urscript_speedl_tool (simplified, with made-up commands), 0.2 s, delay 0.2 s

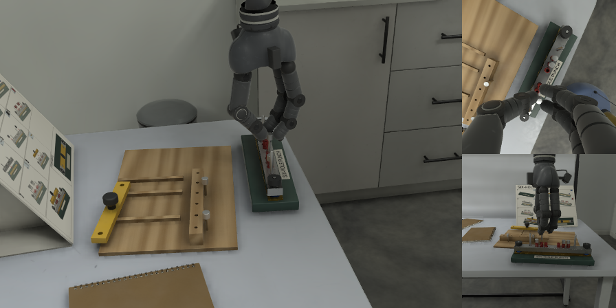R 47 445 901, 6 100 3, 90 -7 43, 2, tips 0 -13 177, 15 10 178, -15 13 179. Camera 553, -2 48 88, 100 3 0

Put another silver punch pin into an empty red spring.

speedl(in_tool([0.000, -0.003, 0.025, -0.03, -0.04, 0.00]), a=5)
rq_move(255)
set_thumb([0.000, 0.000, 0.000])
set_index([0.000, 0.000, 0.000])
set_middle([0.000, 0.000, 0.000])
